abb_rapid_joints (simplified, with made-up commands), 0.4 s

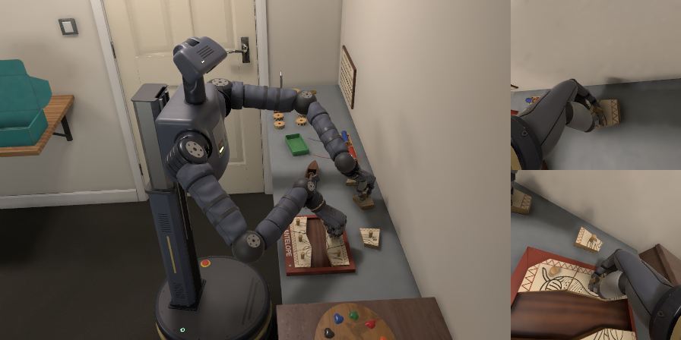R joints 51 37 -72 111 22 -84 76, 533 -132 820, 2 -1 -100, 99 -14 2, 0, tips 15 36 125, 16 58 126, 6 45 63, -10 43 56, -22 42 51. L joints 82 13 -107 72 52 -83 114, 639 105 814, 0 0 -100, -70 -71 0, 3, tips 15 -34 124, 16 -59 125, 6 -44 73, -10 -40 65, -21 -39 59. Torso joints 667. Base. Camera 527 -1388 1976, -17 80 -57, 98 17 -5
T_ROB_R: MoveAbsJ [51.3,37.2,-71.6,110.6,22.5,-84.5,75.9], v10, fine, tool0;
T_ROB_R: g_MoveTo 0.1;
T_ROB_R: Set_thumb [14.6,36.3,124.8];
T_ROB_R: Set_index [15.9,57.9,125.9];
T_ROB_R: Set_middle [6.3,44.9,62.7];
T_ROB_R: Set_ring [-10.1,43.3,55.8];
T_ROB_R: Set_little [-22.0,41.9,50.8];
T_ROB_L: MoveAbsJ [81.9,13.3,-106.9,71.7,52.2,-82.8,114.2], v10, fine, tool0;
T_ROB_L: g_MoveTo 2.6;
T_ROB_L: Set_thumb [15.2,-33.8,123.6];
T_ROB_L: Set_index [16.1,-59.2,124.5];
T_ROB_L: Set_middle [6.2,-43.6,73.2];
T_ROB_L: Set_ring [-9.8,-40.5,65.4];
T_ROB_L: Set_little [-21.0,-39.2,59.0];
Set_torso [667.4];
Set_base [0.0,0.0,0.0];

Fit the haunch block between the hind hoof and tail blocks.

T_ROB_R: MoveAbsJ [51.2,37.2,-71.6,110.5,22.4,-84.4,75.9], v10, fine, tool0;
T_ROB_R: g_MoveTo 4.9;
T_ROB_R: Set_thumb [14.8,32.5,124.9];
T_ROB_R: Set_index [15.2,61.9,126.1];
T_ROB_R: Set_middle [6.3,44.8,62.5];
T_ROB_R: Set_ring [-10.2,43.6,55.6];
T_ROB_R: Set_little [-21.6,42.0,50.9];
T_ROB_L: MoveAbsJ [81.9,13.5,-106.9,71.9,52.2,-82.8,114.3], v10, fine, tool0;
T_ROB_L: g_MoveTo 0.5;
T_ROB_L: Set_thumb [16.0,-43.5,120.8];
T_ROB_L: Set_index [16.9,-50.5,121.8];
T_ROB_L: Set_middle [6.2,-43.6,70.2];
T_ROB_L: Set_ring [-9.8,-40.5,62.4];
T_ROB_L: Set_little [-21.0,-39.2,56.0];
